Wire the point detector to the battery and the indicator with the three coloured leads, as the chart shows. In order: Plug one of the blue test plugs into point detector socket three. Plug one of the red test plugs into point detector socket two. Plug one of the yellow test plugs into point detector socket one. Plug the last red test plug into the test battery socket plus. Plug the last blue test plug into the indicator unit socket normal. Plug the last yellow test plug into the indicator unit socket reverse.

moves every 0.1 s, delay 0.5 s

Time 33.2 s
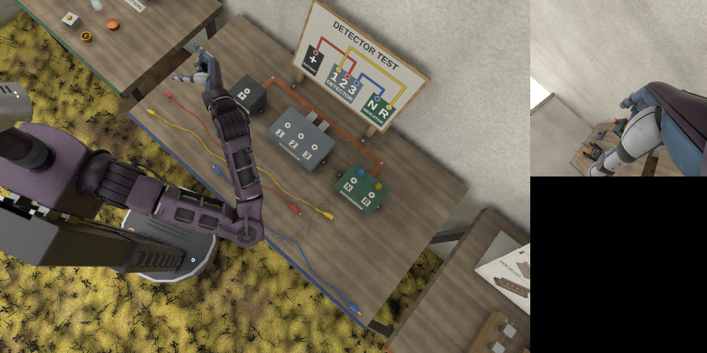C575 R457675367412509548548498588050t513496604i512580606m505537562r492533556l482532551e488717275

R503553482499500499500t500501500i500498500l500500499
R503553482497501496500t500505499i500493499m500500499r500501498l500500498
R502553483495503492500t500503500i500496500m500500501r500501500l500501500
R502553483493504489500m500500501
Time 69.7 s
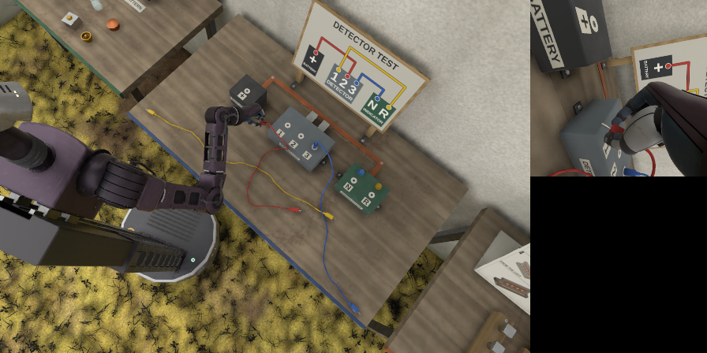C575 R497773378549585480552490585004t513527604i513550605m506538554r492536547l482535543e451759304

R468509510510503517500e488503499
R468510509510503518500e499502493
R468511509510503518500e504501490
R469512508509503518500e506500488
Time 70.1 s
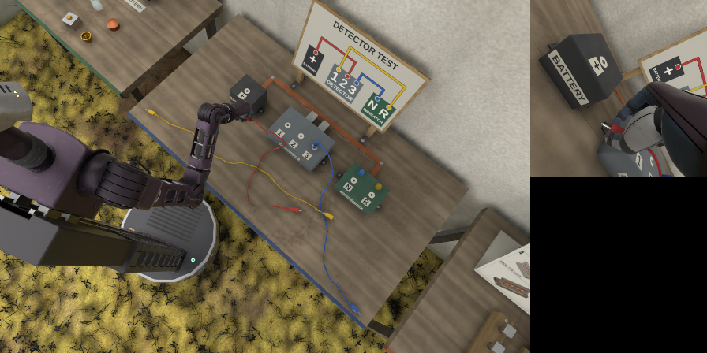C575 R484776383527596493557490581004t512527604i513550605m506538554r492536547l482535543e437763309

R469515508509503518500e506500487
R469518509508504517500e506500487
R468526510505503511500e507500489
R469531511e509499494
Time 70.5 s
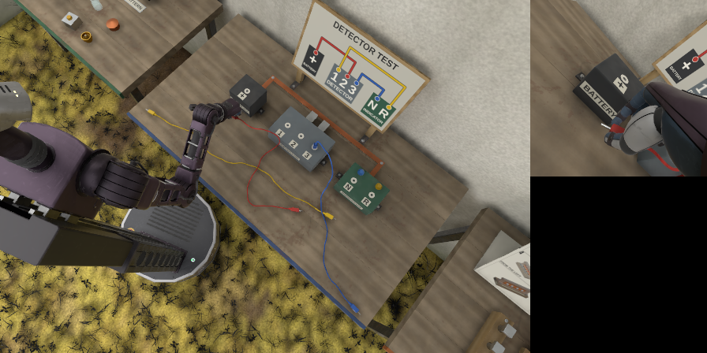C575 R470780388503600506563494578004t512527604i513550605m506538554r492536547l482535543e434764308

R478531508e510498496
R489524504e505499498
R496514501501499500500
hold
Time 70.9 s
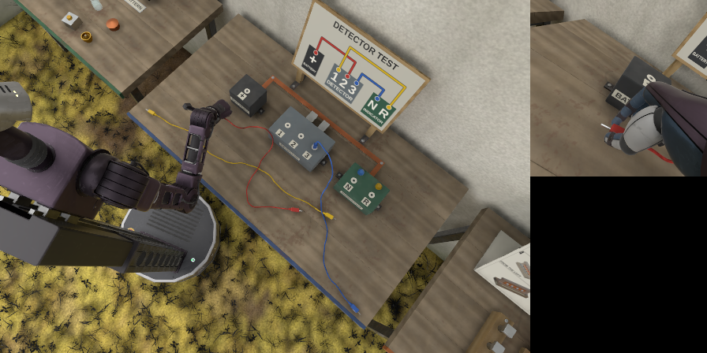C575 R457787392480596518567500574004t512527604i513550605m506538554r492536547l482535543e436764303

hold
hold
Rt501504499i500496499
R499497500t499500500i500499500
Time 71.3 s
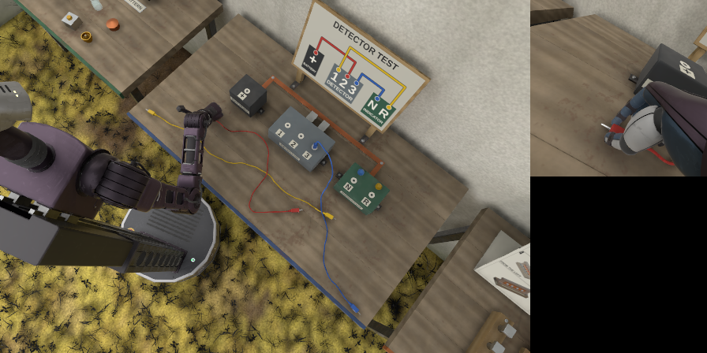C575 R450798396479596519568501574004t512527604i513550605m506538554r492536547l482535543e438763302

R499493499t500498500i500502500
R501489497501501501500t500496500i500504500
R506487492505502506500t501493500i500508500m500500502r500500501l500500501
R511487486510503511500m500498503r500497503l500498504
R515489482513504513500t501497500m500498504r500499505l500499503
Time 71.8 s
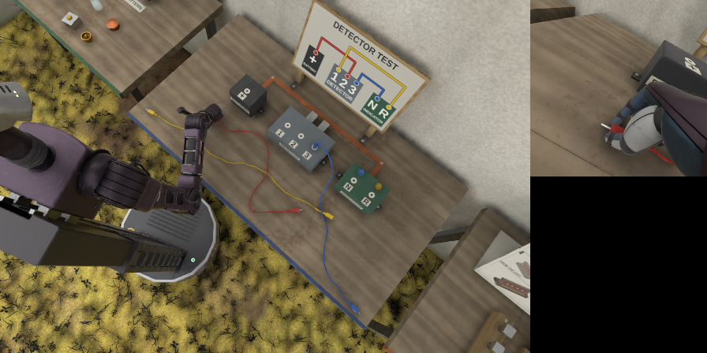C575 R450799396479596519567500574004t512527604i513550605m506538554r492536547l482535543e438763302

R515492481514504514500m500500505r500499503l501498503
R515495481514504514500m499501505r500500502l501500504
R514497482513504513500r500500502
R509498489508502508500m500500502r500500502
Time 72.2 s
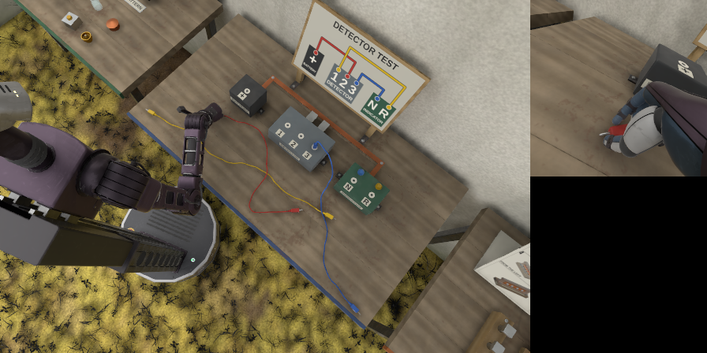C575 R452795394474594524568500573013t512521604i513556605m506537555r492535548l482535543e440763298

R503499496r500500502l500500501
Rm500500501r500500502
hold
hold
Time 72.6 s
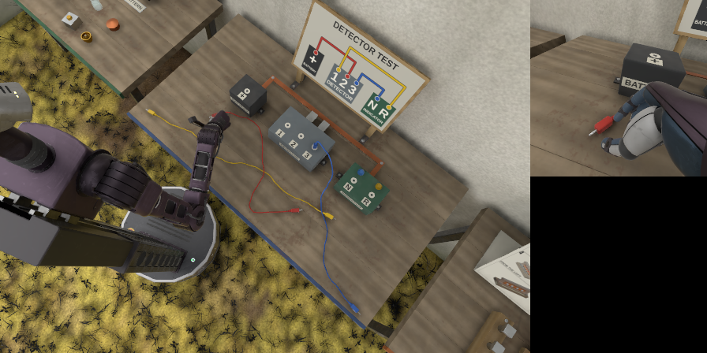C575 R458791387459581542572500569015t513520604i513559605m505536561r492534552l482533548e443761285

R499499499
R499499499500499500500
R498499503500493499500
R497498506500485497500
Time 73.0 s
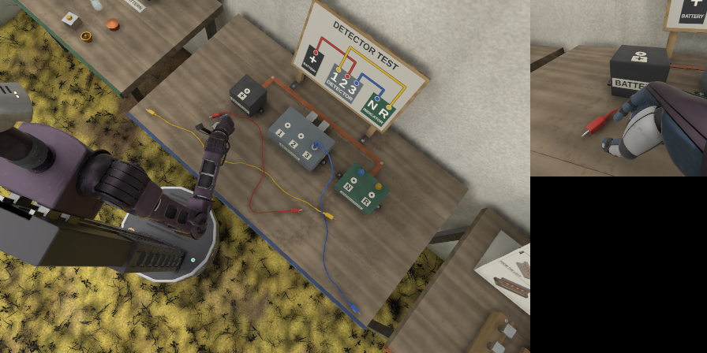C575 R459791386456577547573500568015t513520604i513559605m505536562r492534555l482533550e444761283

R497497508499480496500
R497497508499480496500
R497497508499480496500
R497498508499480496500
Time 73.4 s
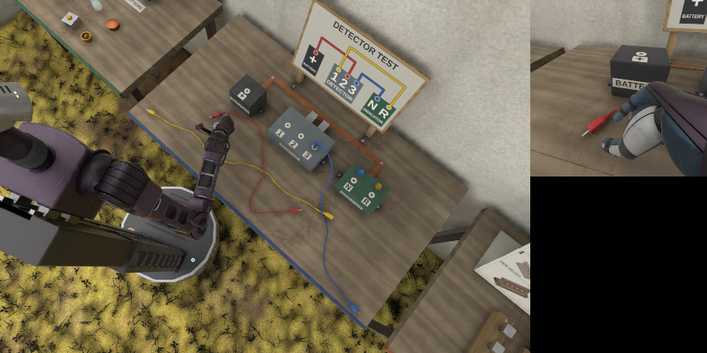C575 R459791386455577545571500571015t513520604i513559605m505536562r492534555l482533550e446760284

R497499509499480496500
R496499509499480496500
R495500509499480496500
R496501508499480496500
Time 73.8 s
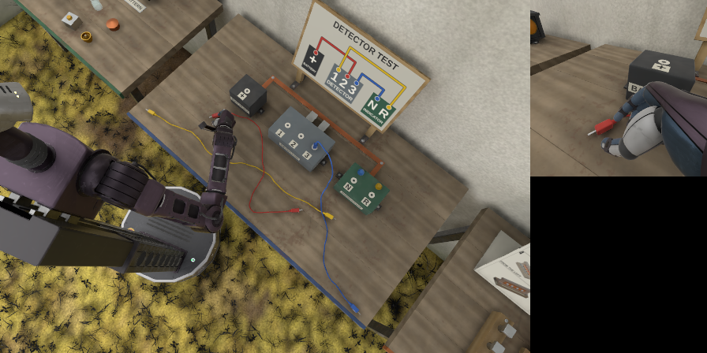C575 R458790389449580531549498587015t513520604i513559605m505536562r492534555l482533550e460754288

R496502508500480497500
R496503508500479497500
R496504507499479496500
R497505506499480495500
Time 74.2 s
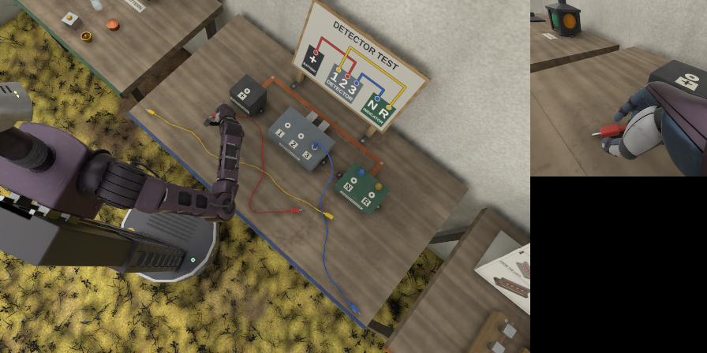C575 R457790392447583515523497597015t513520604i513559605m505536562r492534555l482533550e468749297

R498505505499480496500
R498507504499481496500t500505500i500495500
R499513504500487497500
R499519502t500505500i500495500
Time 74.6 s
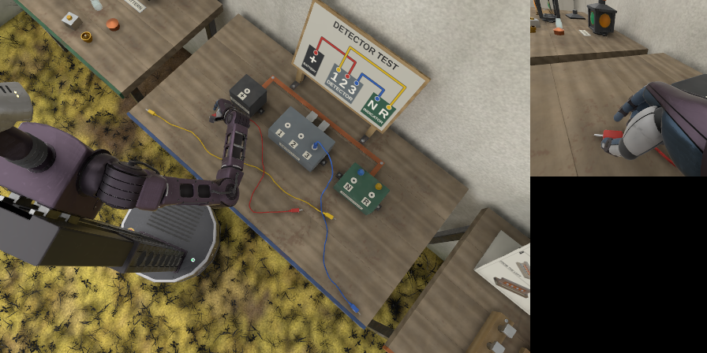C575 R456792395449586499494498600015t513520604i513559605m505536562r492534555l482533550e470746307

R499515500t500504500i500494500
Rt500504500i500495500
Rt499504500i500494500
Rt500501500i500498500
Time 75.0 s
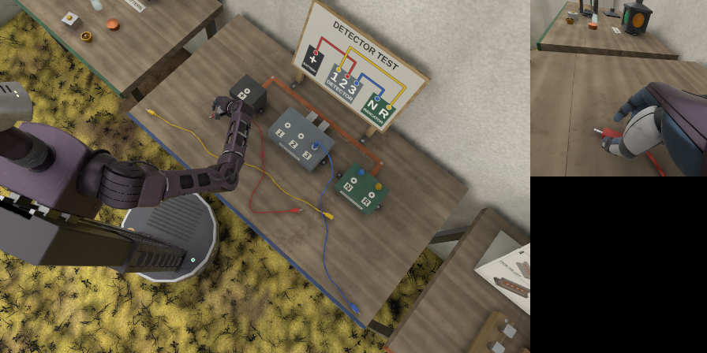C575 R456795396455588486470500595010t513523604i513556606m505536562r492534555l482533550e469744318

Rt500505499i501494498m500500499
Rt501510497i502489496m500500497r500500498l500500498
Rt501512496i502488495
Rm500500497r500500498l501500498
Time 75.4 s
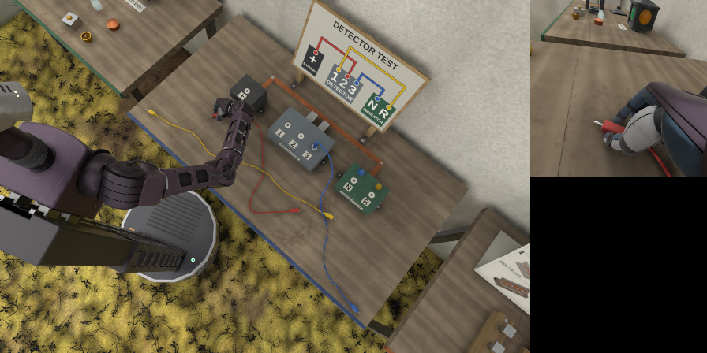C575 R456799397455588486469499595004t513527605i513551606m505536562r492534555l482533550e467745320

Rt501513496i502488496m500500497r500500498l501501498
R500495499500500499500r500500498
R503486498500501497500t502512496m500500497r500500498l500500498
R505478495502502494500
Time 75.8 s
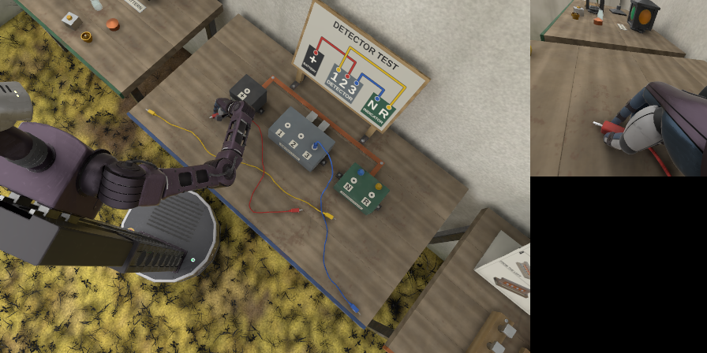C575 R456799397455588486469500595003t513527605i513549605m505537560r492534554l482533548e467745320

R507475492504503488500i502489496m500500498r500500498l500500498
R508476490506504484500m500500498r500500498
R510478489507505482500t501511497m500500498r500500498l500501498
R511481487507505482500r500501498
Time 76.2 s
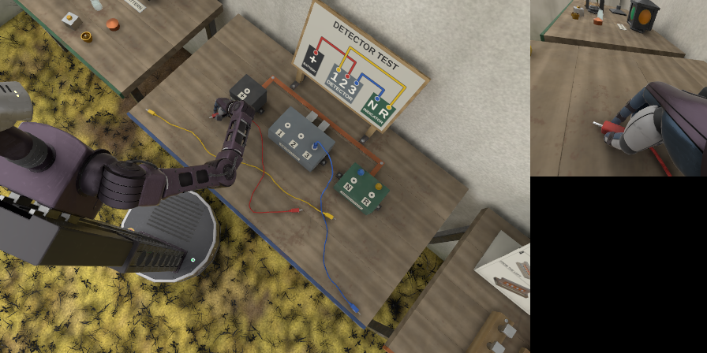C575 R457797396457589486470500595003t512527604i513549606m505537557r492534551l482534546e468744318

R513482486506506482500m500501498
R515484485506506482500
R516485485507507482500
R517486485507507482500t502512496r499501499
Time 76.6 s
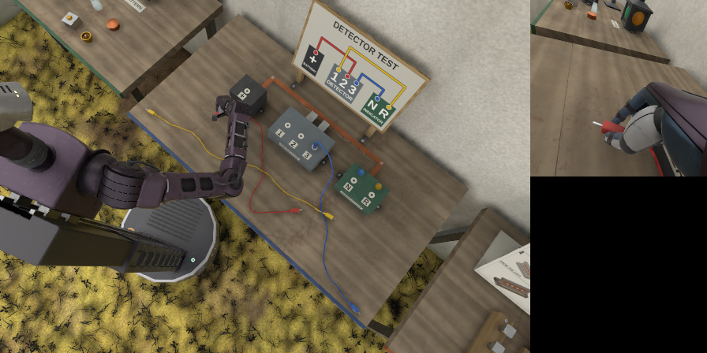C575 R461788393475597494475499597003t513528604i514549606m505537554r492534549l482534544e475742308

R518487485506507482500
R520489484505508482500
R522490484505509482500
R523490484505509482500
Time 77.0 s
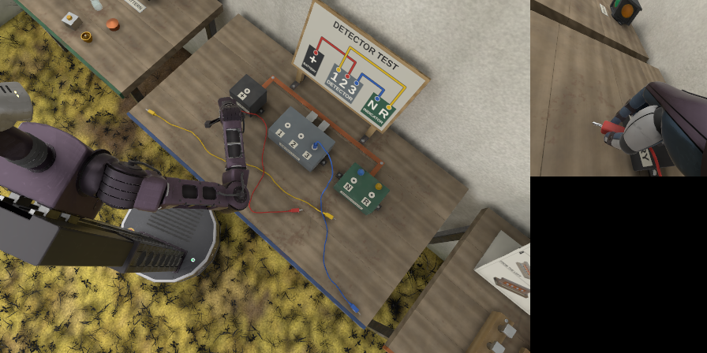C575 R468782388500600504483496598003t513527605i514549606m505538552r492535548l482535543e478738297

R525490484504509482500
R527491484503510482500
R529491485502511483500
R532490485501512483500
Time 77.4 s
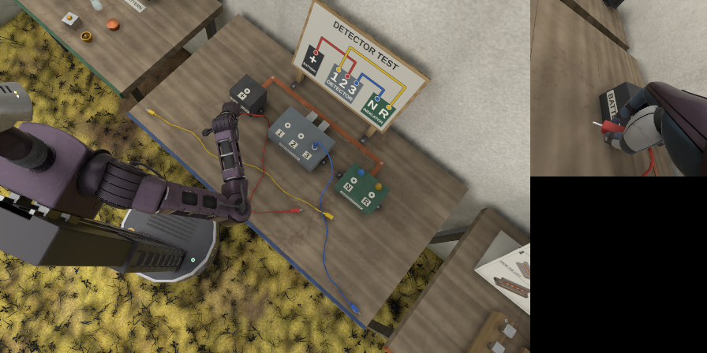C575 R477777382525596510492491599003t513528604i514549606m505538552r491535547l482535543e479737288

R535490486500512483500
R537491487498512483500
R539492489496512484500t503511497i501489496r500501500
R542492490495513484500
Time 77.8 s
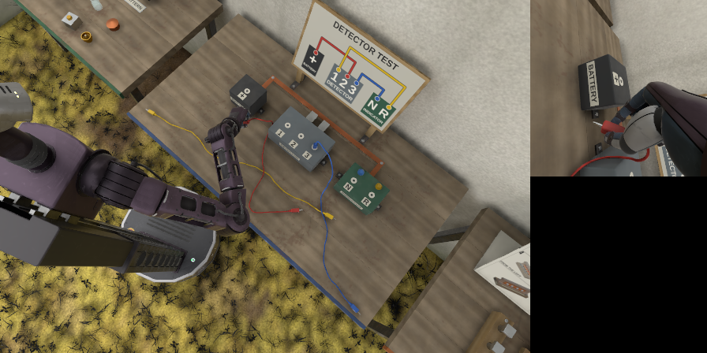C575 R489773375549587510503487599003t513528604i514549606m505538552r491535547l482535543e478737282

R544494492493513485500
R546496494491512486500
R546500498489511487500
R544503500489510488500
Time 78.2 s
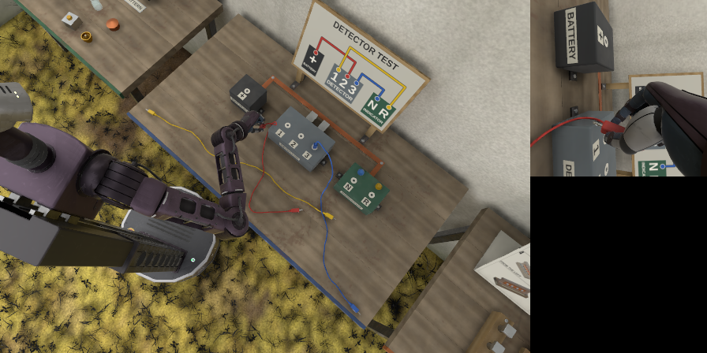C575 R505769370568573498517487598003t513528604i514549606m505538552r491536547l482535543e478737281

R537507503491507490500
R526507503494504494500
R512505502497501497500t500511496
R502501500499500499500
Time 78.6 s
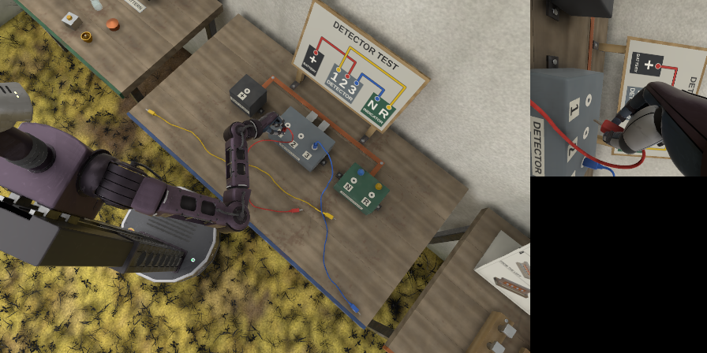C575 R525767366579558478531494595003t515527605i513549606m505538552r491536547l482535543e478738287

hold
hold
R499504501495500500500
R499508502491500500500
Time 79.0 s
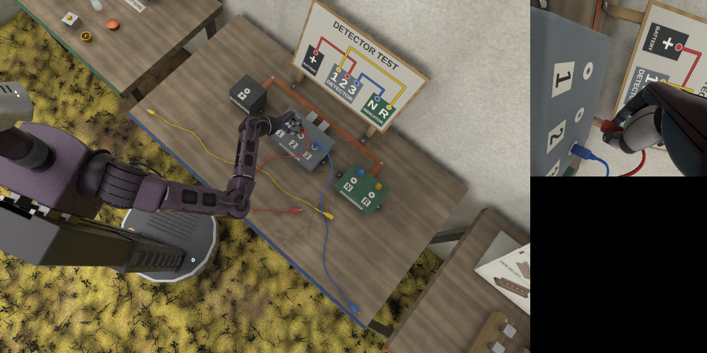C575 R537769367581547467538500593003t515527605i513549606m505538552r491536547l482535543e478739295

R499511501492500500500
R498512500
R499511499t499511497
R499509499
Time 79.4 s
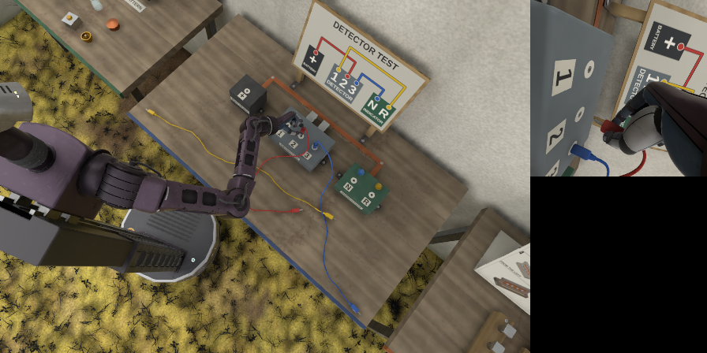C575 R537770367582546466538502593003t515527604i513549606m505538552r491536547l482535543e478739295

hold
R498502500
hold
hold
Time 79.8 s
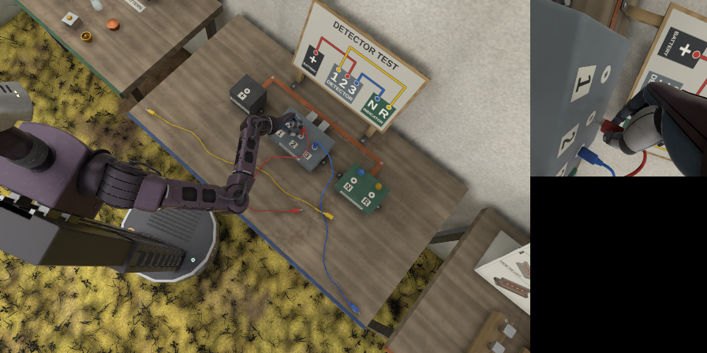C575 R537775367582544462538509592003t514527604i513549606m505538552r491536547l482535543e477740298

hold
R499502499t502517494i503482493m500500501
R499504498t504525489i505476488
R499505498i505475488
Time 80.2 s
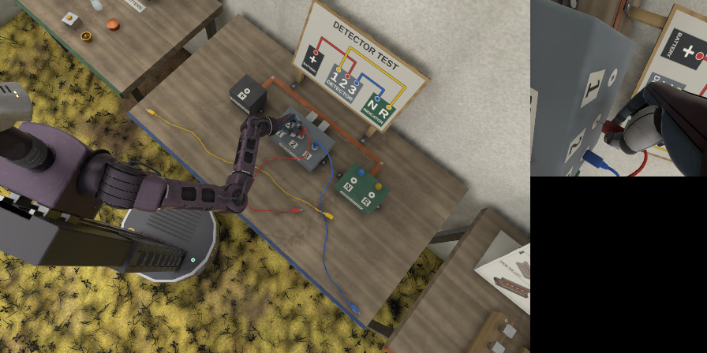C575 R537776368582544462538509592003t513528604i513549606m505538552r491536547l482535543e477741299

R498506498
R498507498
R499507499
R499508499
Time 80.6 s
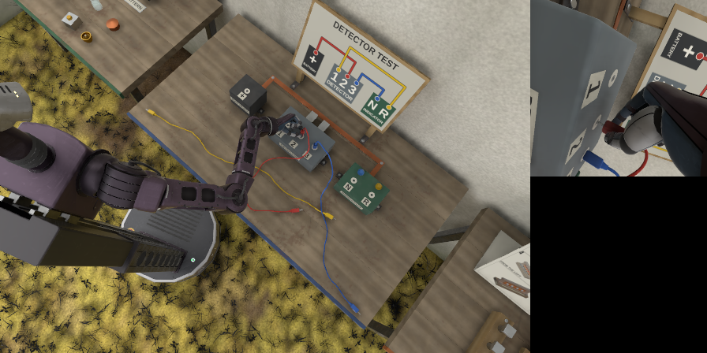C575 R537776368582544463538508592002t512529604i513549606m505538553r491536547l482535543e476741299

R499508498
hold
hold
hold
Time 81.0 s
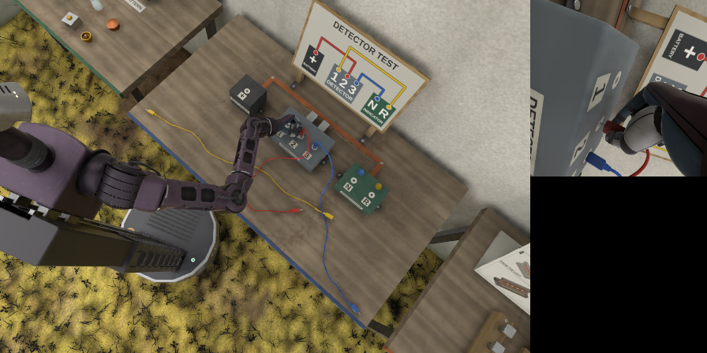C575 R536777368582544463538508592002t511529604i513550606m505538553r491536547l482535543e476741299

R500502499t507520492i504478490
R500498499500500502500t503509498i501490497
R501494499502501508500t500499500i500501500
R501492498505502514500t499498500i499503500
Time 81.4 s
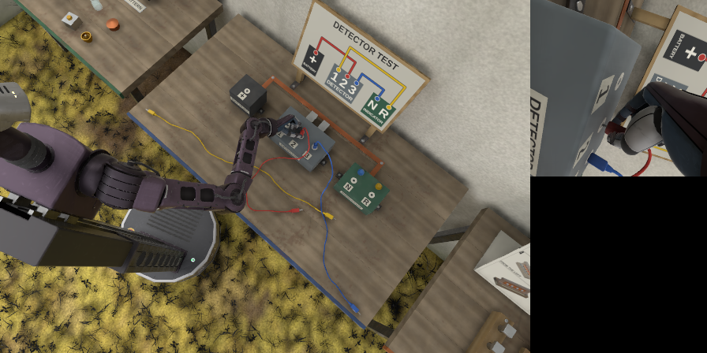C575 R536778368582543463538508592002t509529604i513550606m505538553r491536547l482535543e476741299

R501489498507502517500t499496500i499505500
R500488499508502518500t501495500i500506500m500499503r500498502l500500501
R501489499508502518500t502496500m500500504r500498503l500499504
R501490498507501519500i500502499m500499505r500499505e512485496
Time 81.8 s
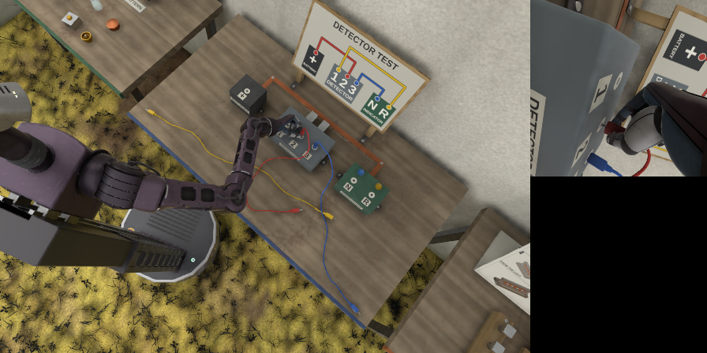C575 R537778367580547463538509592004t510527604i513550606m505538553r491536547l482535543e477741299

R501490498507501519500t502500500m500500504l500499502e511484496
R501490498508502519500i500499500m500501503r500500502l500500501
R501492498508502518500m500500502r500500502l500500501
R501493498507502518500t500504500i500496500m500499503r500499503l501499503
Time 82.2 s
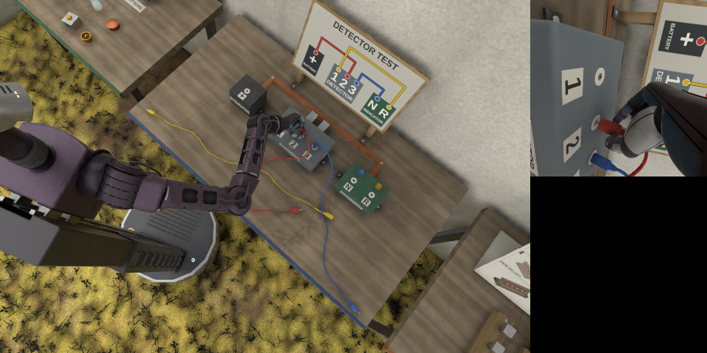C575 R537774367564569467538509592012t511523604i513557606m505537556r491534549l482534545e480736297

R501495498507502518500t500504500i500494500
R501497499507502517500t500504500r500500502
R501498499505501511500t500503500i500495500
Rt500503500i501494500
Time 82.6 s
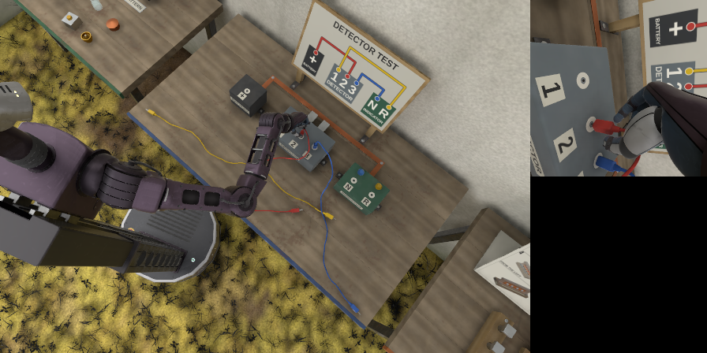C575 R537772367544586474538509592012t512522604i513557606m505537560r491534553l481533547e484731295

Rt500503500i501494500
Rt500504500i501494499
Rt500501500i500497499
Rt501505498i501493497m500500499r500500499l500501499
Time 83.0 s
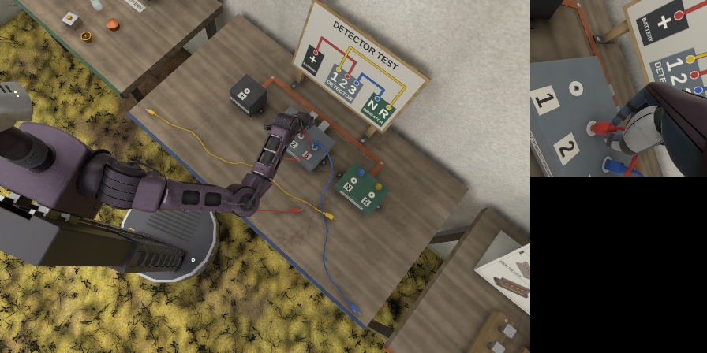C575 R538771367523596481538509592004t512527604i513551606m505536562r492534556l482532550e485728296

Rt501509497i502490496m500500497r500500497l501500498
R498501499t501511497i502488496l501500498
Rm500500497r500500498l501500498
Rt501511496m500500497r500500498l500500498
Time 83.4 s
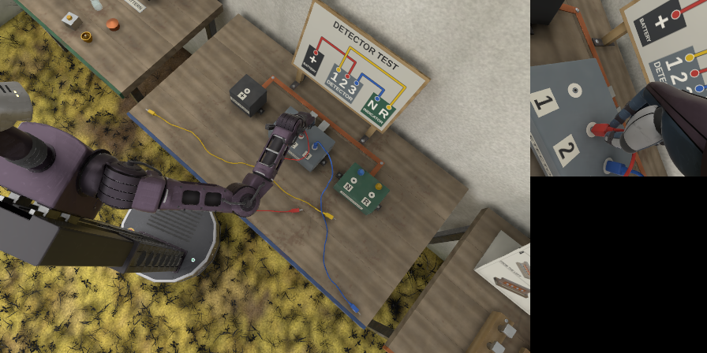C575 R538771367522596482538509592000t512529605i514546606m505536562r492534556l482532550e486728296

Rt501513496i502488496r500500498l500500498
Ri502488495m500500497r500500498l500500498
Rr500500498
R498503499i502488495m500500497r500500498l500501498
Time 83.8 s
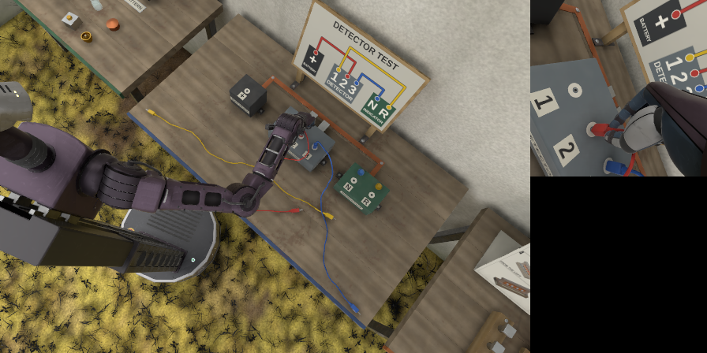C575 R537771367523596482538508592000t513529605i514544605m505536559r492534553l483533548e486728296

R498506499
R498508498m500501498r500501498
R499510498
R499512498
R498514498499500501500
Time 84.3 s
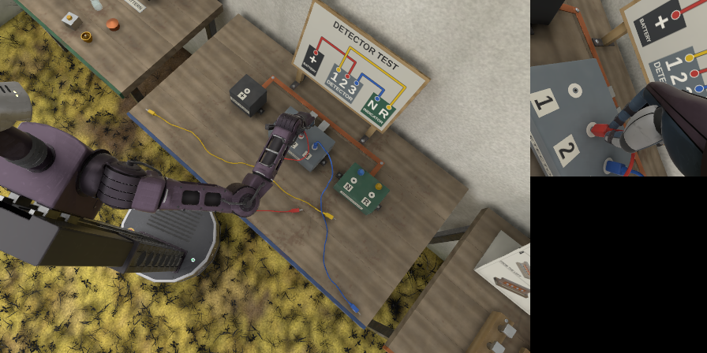C575 R537771367523596482538508592000t513529605i514544605m506536555r492534550l482533545e485728296

R498515498
R498513497
R498514497
hold
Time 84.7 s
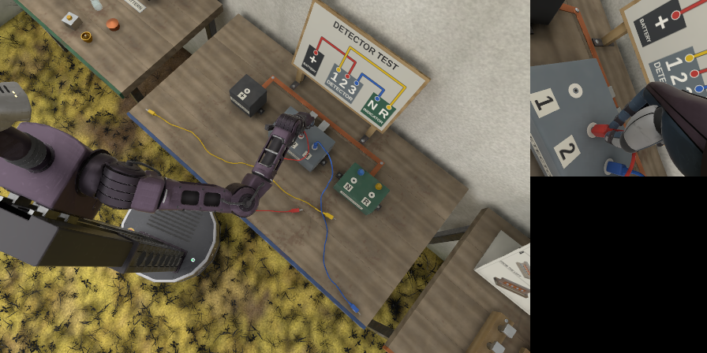C575 R538771367523596483538508592000t512529605i514543605m506537553r492534548l482534544e485729296

hold
hold
R499506498
R499499499
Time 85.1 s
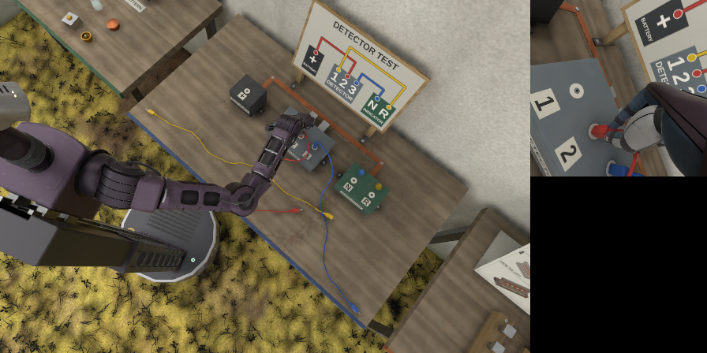C575 R538772367523596483538507592000t512529605i514543605m506537553r492534548l482534544e485729297

R500498499
Rr500501499l500501499
Rt501509497i501495498m500500502r500500501l500500501
R499500499t501499499i500506500m500499506r500498503l501498502
Rt501492500i499514500m500499507r500499505l500499504
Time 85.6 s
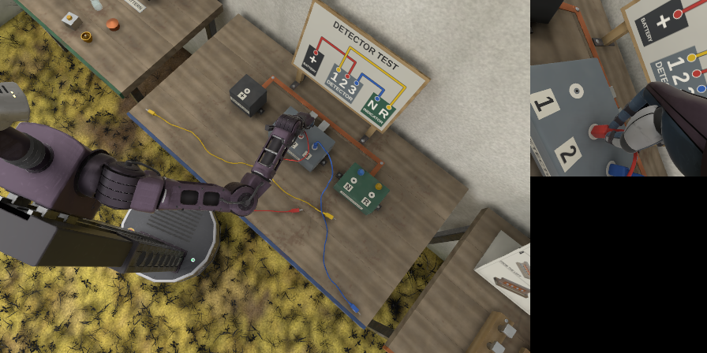C575 R538772368523596482538508592000t512529605i514543605m506537553r492534548l482534544e485729297

Rt500491500i499515500m500498505
Ri499511500m500499503l500500503
Ri499504500m500500502r500500502
Rt500499500
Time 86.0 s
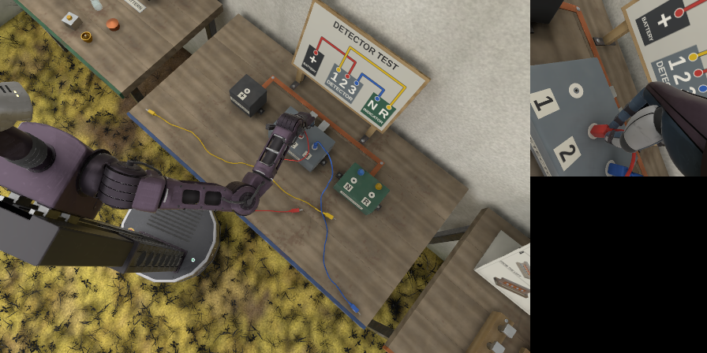C575 R538772367522596482538509592000t512529605i514544605m506537554r492534548l482534544e485729297

Ri500499500r500500502l500500502
Rm500501501
R498499500
hold
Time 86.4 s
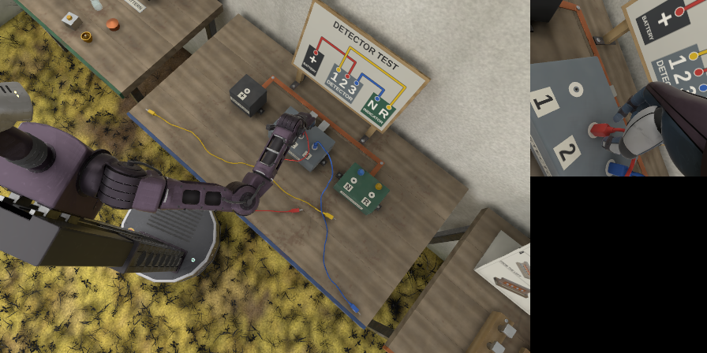C575 R538772367522596482538509592014t513520604i513559605m506535561r492534553l482533548e485729297

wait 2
R490488502
R479478506
R466474508503500500500
R457477509506500500500
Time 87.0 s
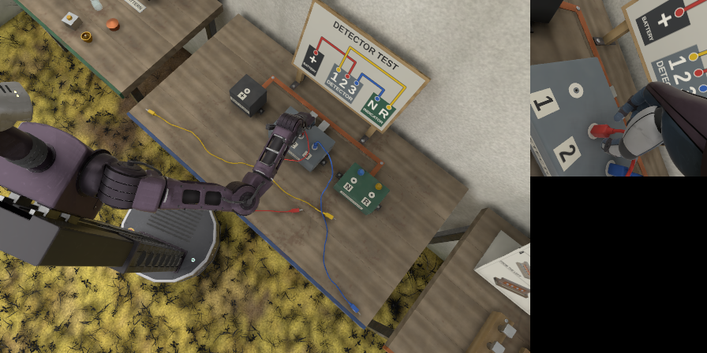C575 R538772368522596482538509592016t513519604i513559605m506536562r492534555l482533550e485729297

R453484508512501501500
R453490507517501502500
R451497506520500503500
R450500506521500503500
